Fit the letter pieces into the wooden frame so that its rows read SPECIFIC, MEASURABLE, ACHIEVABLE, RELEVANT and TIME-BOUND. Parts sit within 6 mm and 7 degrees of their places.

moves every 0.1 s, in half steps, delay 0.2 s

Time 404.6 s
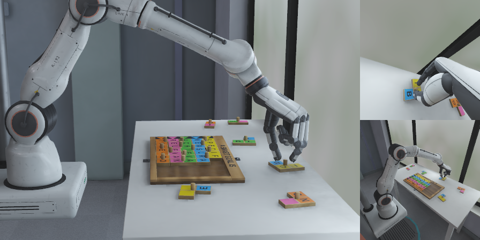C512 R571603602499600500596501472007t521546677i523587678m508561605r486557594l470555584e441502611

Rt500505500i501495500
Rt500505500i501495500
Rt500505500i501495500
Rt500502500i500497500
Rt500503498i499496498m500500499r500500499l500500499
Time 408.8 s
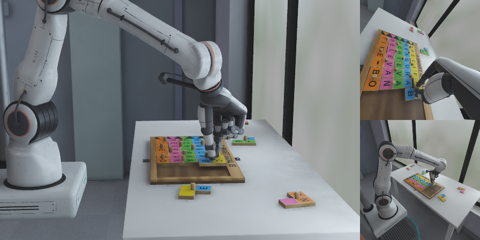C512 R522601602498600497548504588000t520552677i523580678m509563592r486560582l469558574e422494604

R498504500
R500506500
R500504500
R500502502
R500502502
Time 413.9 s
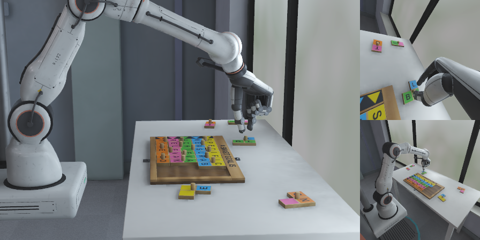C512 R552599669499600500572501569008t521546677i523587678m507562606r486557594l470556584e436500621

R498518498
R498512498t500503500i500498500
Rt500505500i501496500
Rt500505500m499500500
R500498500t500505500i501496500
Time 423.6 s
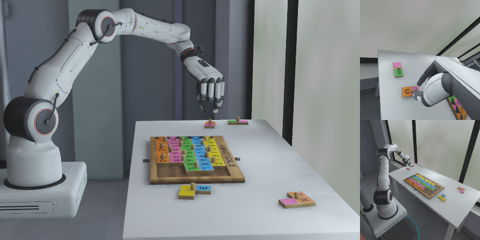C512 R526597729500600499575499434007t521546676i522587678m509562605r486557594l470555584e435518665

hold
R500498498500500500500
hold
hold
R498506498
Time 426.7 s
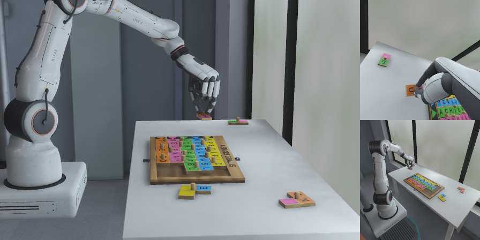C512 R519591700500600500595500468000t521552676i523580678m509563592r486558582l469558574e419496637

R468498380500456500500
R470500390500460500500
R476498406500466500500
R480498422498472500500
R484498432498474500500
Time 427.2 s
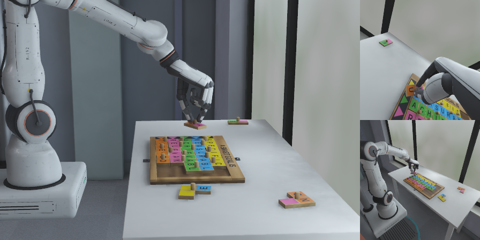C512 R510591669500600501600500509000t521552676i523580678m509563592r486560582l469558574e396490612

R484500436498476502500
R484500438498478502500
R484500440498478500500
R484498440500478500500
R486498440500476502500
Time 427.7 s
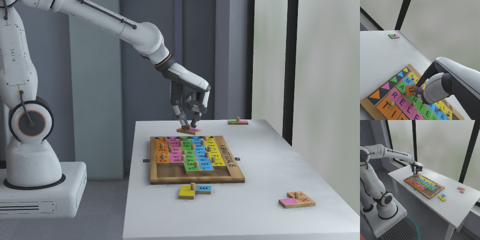C512 R506591651500600500595500532000t521552676i523580678m509563592r486560582l469558574e383491609

R486500438498474502500
R484500434498474500500
R482500426498472500500
R480500422498470502500
R480500416498468502500t502506498
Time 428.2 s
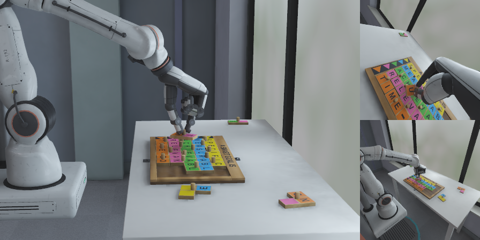C512 R501591634501600500585499553000t521552676i523580678m509563592r486560582l469558574e378492612

R476500404498464502500
R474504394498460504500
R474508394498458504500
R478516410498464504500
R484522438498476506500
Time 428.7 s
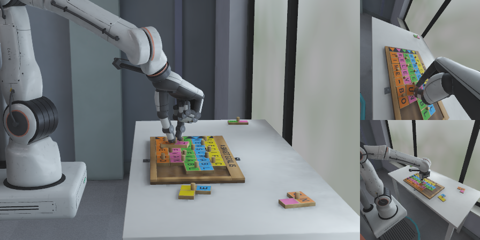C512 R495591609501600501563498578000t522552676i523580678m509563592r486560582l469558574e386491617

R490526464498486506500
R494524484
R496522494
R498514498
R500508500
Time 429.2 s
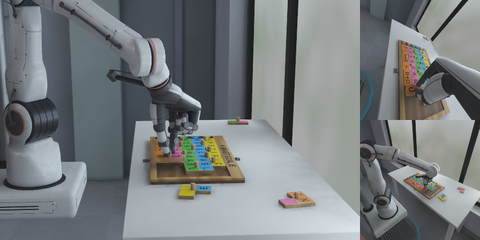C512 R492597597500600501550499587000t522552676i523580678m509563592r486560582l469558574e398490612

R500504500
R500502500498498500500
Rt500506499
hold
R498498500
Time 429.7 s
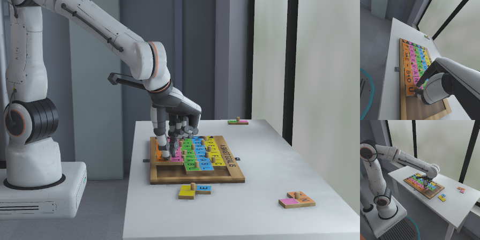C512 R492599597499600500549500587000t522552676i523580678m509563592r486560582l469558574e399490611

R498498500502498500500
R500500500502494500500
R500502500502492500500
R500504502
R500506500
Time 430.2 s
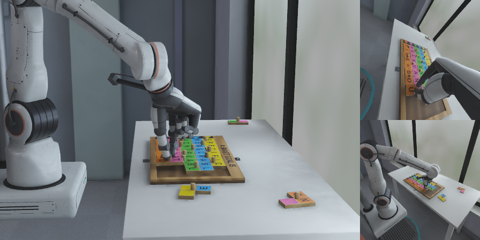C512 R492599597499600501547500588000t522552677i523580678m509563592r486560582l469558574e400490611

R500506500
R500504500
R500502500
R500500502
R502500504
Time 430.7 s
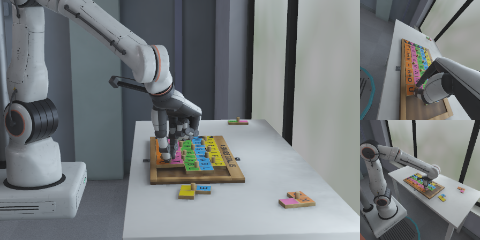C512 R492600597499600501546499589000t522552677i523580678m509563592r486560582l469558574e401490610

R502502504
R502504502
R500504500
R500504500
R498504500
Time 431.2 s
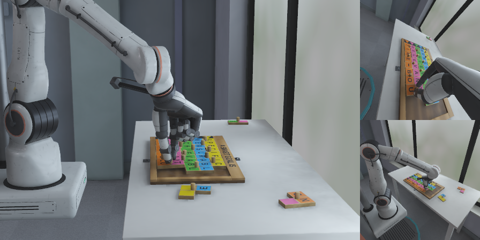C512 R493601597499600501546499589000t522552677i523580678m509563592r486560582l469558574e402490610

R498504500
hold
R500500500
hold
hold
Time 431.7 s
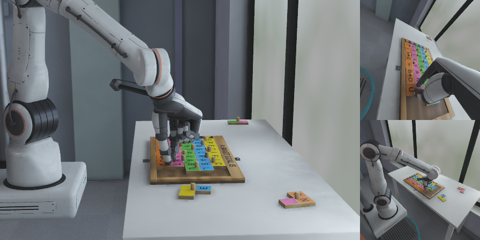C512 R493602597499600501546499589000t522552677i523580678m509563592r486560582l469558574e402490609

hold
hold
R500500500
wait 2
R500500500t500503499i500497499
Rt500499500i500499500
Ri500501500
Rt500498500i500502500
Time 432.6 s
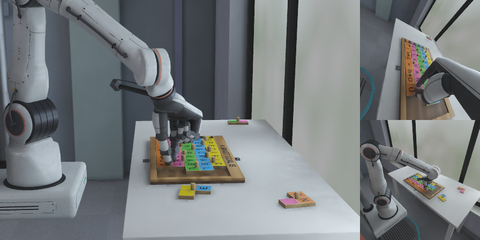C512 R493602597499600501546499589000t522552677i523580678m509563592r486560582l469558574e403490609

Rt500498500i500503500
Rt500497500i499503500
Rt500496500i499505500m500498504r500498503l501498503
Rm500497506r500498506l500498505
Rm500497507r500499505
Ri500502500m499501508r500500503
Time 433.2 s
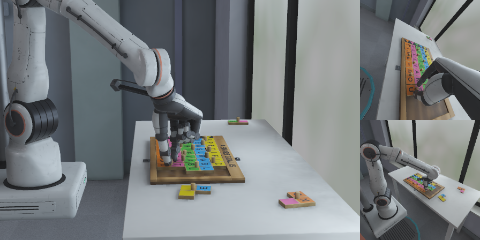C512 R493602597499600501546499589005t521547677i522584678m510562594r486558583l470557576e403490609

R500494500r500500503l501500502
R498486500m499502505l501500502
R498474500m500500503r500500503l501500502
R500462500m500500502r500500503l500500502
R506460496500506500500r500500503l500500502
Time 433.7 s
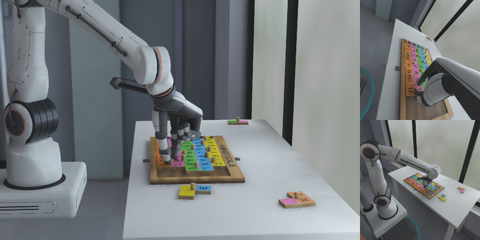C512 R493600597499600501546499589008t521546677i522587678m509562604r486558589l469556581e402490610

R512464490500514500500r500500503l500500503
R526474478500530500500
R542486466500546500500r500499501
R554496454500560500500
R560500448500568498500l501499500
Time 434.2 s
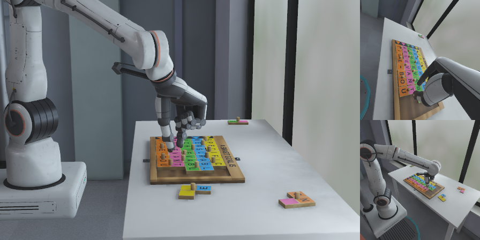C512 R497592594499600501560500580008t521546677i522587678m509562605r486558593l469556584e398490612

R562500448500570498500
R564498448498572498500
R560498452496568496500
R554498456496562496500
R548498460496556496500
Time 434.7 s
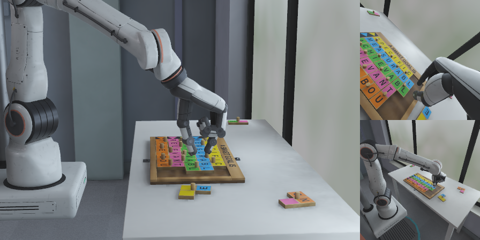C512 R514592580498600502596501529008t521546677i522587678m509562605r486557593l470555584e400490611

R544498464496548498500
R540498470496544498500
R538498470496542498500
R536498470498542498500
R538500472498540498500
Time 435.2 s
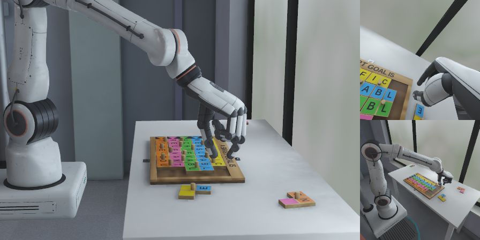C512 R526592570499600502598501482008t521546677i522587678m509562605r486557593l470555584e404490609

R538500470496542498500
R538500470496542500500
R540498468498544500500
R548500462498552500500
R556500454496562500500
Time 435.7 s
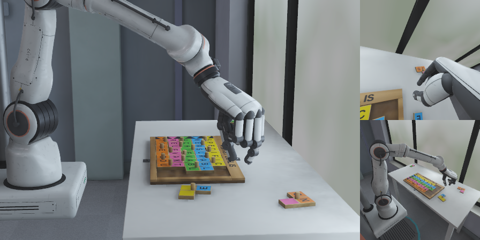C512 R537591562500600501584501445008t521546677i522587678m509562605r486557593l470555584e412492607

R564500448496570500500
R566498446498572500500
R564502448498570502500
R558506454498564502500
R552510460498558502500
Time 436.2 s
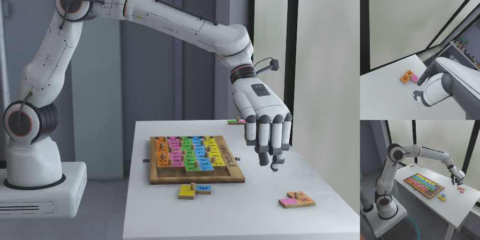C512 R553591549501600501537501407008t521546677i522587678m509562605r486557593l470555584e435499603

R544516464498548502500
R534524472498538502500
R518526484498524500500
R508520494498510500500
R502510498
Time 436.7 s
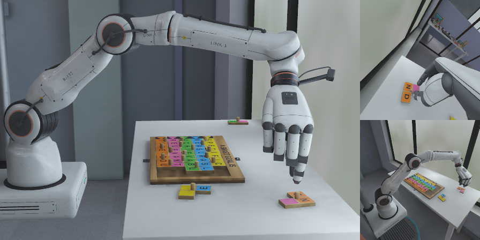C512 R565596539499600501492501400008t521546677i522587678m509562605r486557593l470555584e461520597

R498506500
R498500500
hold
hold
hold
hold
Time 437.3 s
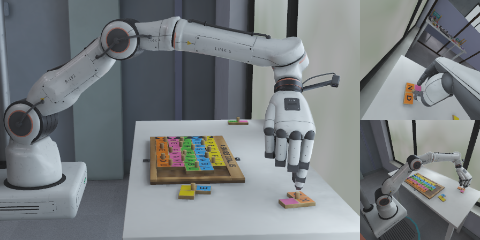C512 R566598539499600500490500401008t521546677i522587678m509562605r486557593l470555584e464523597

hold
hold
R496498502
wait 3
R498506500
R498514500
R498522502500502500500
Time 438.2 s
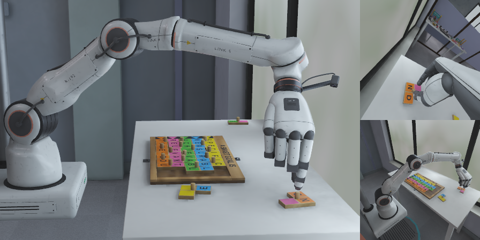C512 R565598539499600500490500401008t521546677i522587678m509562605r486557593l470555584e463523597

R500522502
R500518500
R498512500t500503500i500498500
Rt500505500i500495500
Rt500505500
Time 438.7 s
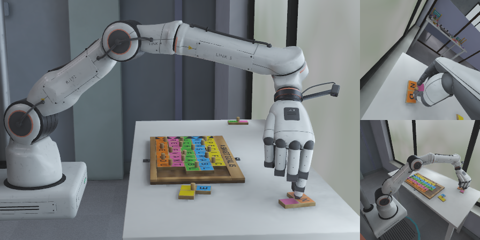C512 R566604539499600500489500401008t521546677i522587678m509562605r486557593l470555584e464524597

R498498500t500505500i500495500
Rt500504500i501495500
Rt500504500i501495500
Rt500502499i500498499
Rt500505498i500495498m500500497r500501497l500501498
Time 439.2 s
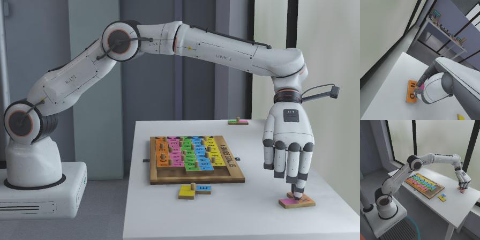C512 R565604539499600500489500401000t522552677i523581679m509562605r486557593l470555584e464524597

R498496502t501506498i501494498m500500495r500500496l501501496
R498486500t500507498i501493498r500500496
R498472500m500500495r500500496l501501496
R498458502500498500500m500500496r500500496l500501497
R494450504500494500500t501507498m500500496r500500496l500501497
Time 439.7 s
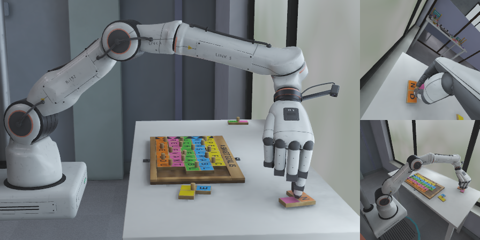C512 R565603539499600500489500401000t521552676i523580678m509562601r486557589l470556581e464524597

R486450508500486498500i501494498m500500496r500501496l500501497
R474458514500474500500m500500496l500501497
R462472522500460500500m500500496r499501497l500501497
R454488528500450498500
R446498532500440498500m500501497r499502498
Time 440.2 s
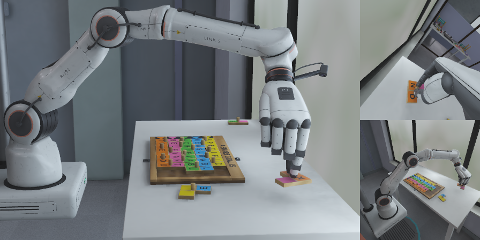C512 R562591541499600500504500400000t521552676i523580678m509563594r486558584l470558576e457516598

R440498536500434498500
R436498538500430498500
R436498538500430498500
R444498534500438500500
R450498528502446500500
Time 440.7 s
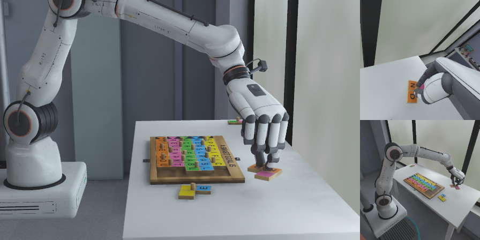C512 R547591551500600499560499420000t521552676i523580678m509564591r486559582l469558574e430497603

R456498526502452500500
R460498522502456500500
R462498522502458500500
R464500520502460500500
R466500520502460500500
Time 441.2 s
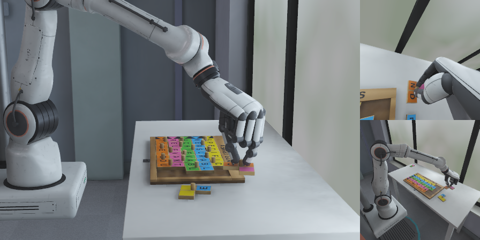C512 R535591558500600499590500457000t521552676i523580678m509564591r486559582l469558574e413492606

R466498522504460500500
R464498524504458500500
R460500524502454500500
R456500526502450500500
R452498530502444502500
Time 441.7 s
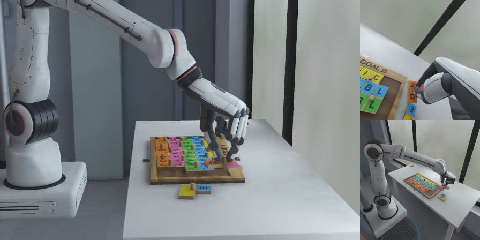C512 R525591564501600499600499494000t521552676i523580678m509564591r486559582l469558574e406491608

R448498534502438502500
R444498536504434502500
R440500538504428502500
R440500536502428504500
R440502536502428504500
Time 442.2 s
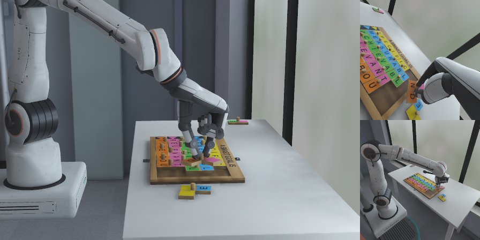C512 R511591573501600499588499548000t521552676i523580678m509564591r486559582l469558574e403490608

R440502536504430504500
R446504534504436506500
R454510530502446506500
R468518522502460506500
R480522512502476504500
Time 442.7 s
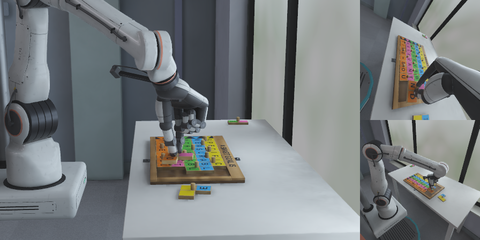C512 R495592582501600499543500590000t521552676i523580678m509564591r486559582l469558574e406491606

R492522504502490504500
R496520502
R498516502
R500510502t502506498r500501500
R500504500
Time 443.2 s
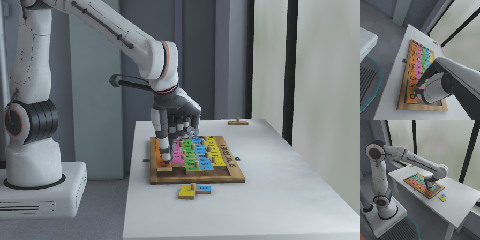C512 R491598585500600500528500596000t521552676i523580678m509564591r486559582l469558574e409491604

hold
hold
hold
R500500498502504500500
R500500496504508502500
R500502498502506502500
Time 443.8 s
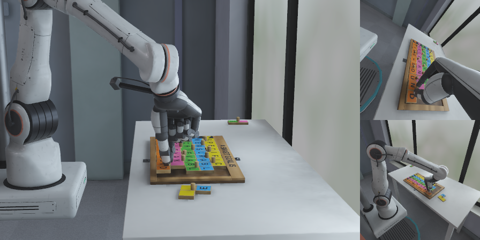C512 R492599585499600500528500596000t522552676i523580678m509564591r486560582l469558574e409491604

R500504500
R500506500
R500506500
R500504502
R502502504
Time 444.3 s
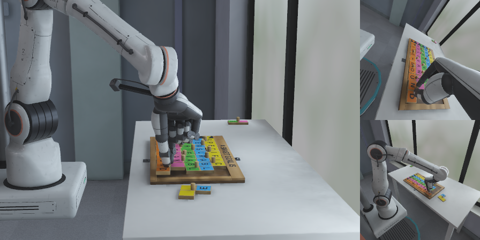C512 R492600584498600502532499595000t522552676i523580678m509564591r486560582l469558574e410492603

R502502504
R500504502
R498504500
R496504500
R496504500
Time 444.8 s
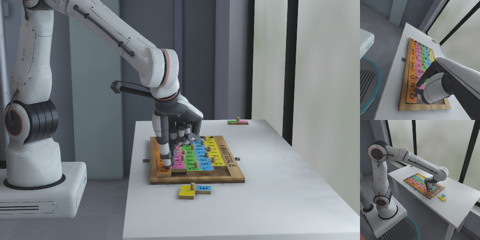C512 R492601585498600501532499595000t522552676i523580678m509564591r486560582l469558574e411492603

R498504500
hold
hold
hold
Rt500504499i500497499
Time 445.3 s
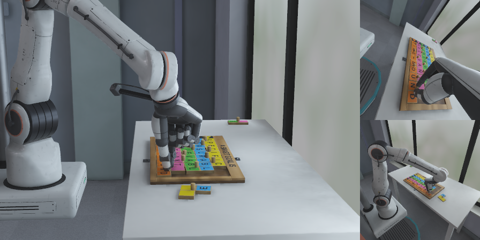C512 R492602585498600502532499595000t522552676i523580678m509564591r486560582l469558574e411492603

Rt500501500i500499500
Rt500499500i500501500
Rt500498500i500501500
Rt501498500i500502500
Rt501497500i500503500
Rt500496500i499506500m500500503r500499503l500499502
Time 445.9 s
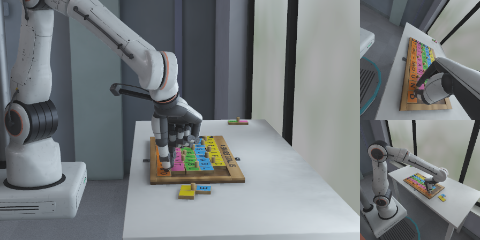C512 R492602585498600502532499595001t522550677i523581678m509564591r486560582l469558574e411492603

Ri499505500r500497505l501497504
Rm500497507r500496506l501496505
Rm500499505r500497505l501497505
R500496500r500500503l501500502
R500486500m500500503r500500503l501500503
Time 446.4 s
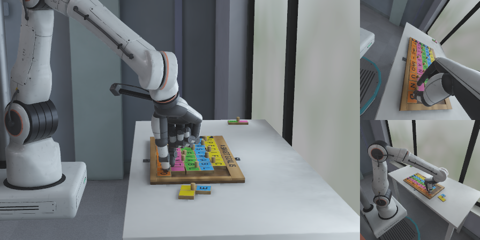C512 R492602585498600501532499595008t522546677i522587678m509563595r486557586l470555578e411492603

R498476502m500500503r500500503
R498466502m500500503r500500503l500500503
R502460508m500500503r500501502
R508464522500502500500m499500503r500501502l500501502
R516472544500504500500m499500503
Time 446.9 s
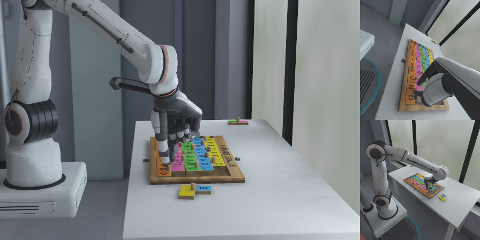C512 R492598585499600501532499595008t522546676i522587678m509562601r486556592l470554583e409491604

R526486570500504500500m500500503
R534494594500504500500m500500502
R542498610500506500500
R546498620502508498500
R544498620502508496500
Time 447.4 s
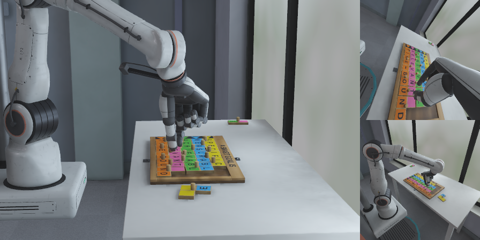C512 R498592599498600501535500594008t522546676i522587678m509562605r486557593l470555584e405491608

R546498624502506496500
R546496624502506496500
R546498622504508496500
R546498620504508496500
R546498620504508496500
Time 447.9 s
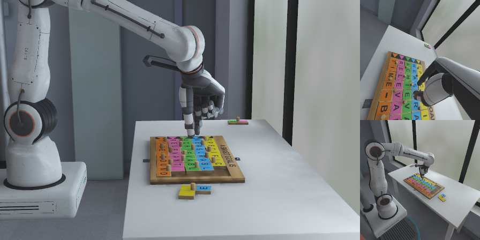C512 R510592632497600499541502591008t522546676i522587678m509562605r486557594l470555584e407491611

R546498622502508496500
R544498620502506496500
R546498620504506496500
R546498620504508496500
R546498618502508496500
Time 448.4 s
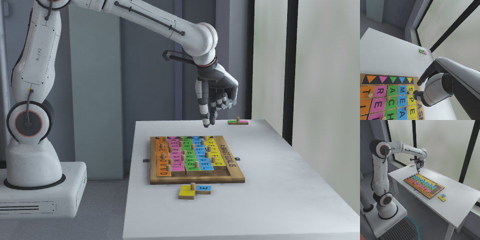C512 R523592665497600499546502589008t522546676i522587678m509562605r486557594l470555584e418493617

R546496620502506496500
R546496618504506496500
R546498622504508496500
R548498620502508496500
R548498622502506496500
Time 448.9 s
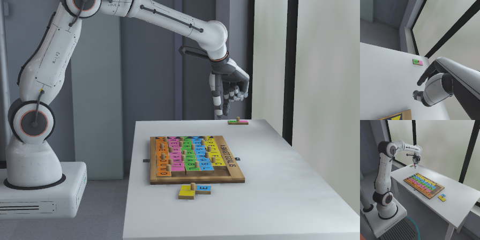C512 R536591698498600499552502585008t522546676i522587678m509562605r486557594l470555584e432499628

R544502616502506496500
R542508608502506496500
R536516588504506496500
R526520564504504496500
R514520536
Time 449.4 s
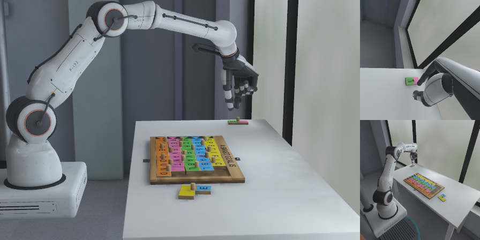C512 R548592730498600498557503582008t522546676i522587678m509562605r486557594l470555584e448514645

R508518514502502496500
R504512502502502498500
hold
R500500498
hold
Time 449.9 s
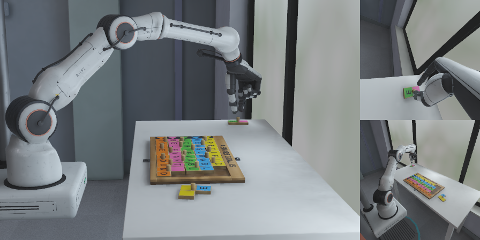C512 R552598740499600499559501581008t522546676i522587678m509562605r486557594l470555584e452522652

hold
hold
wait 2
R500496496
hold
R498498496
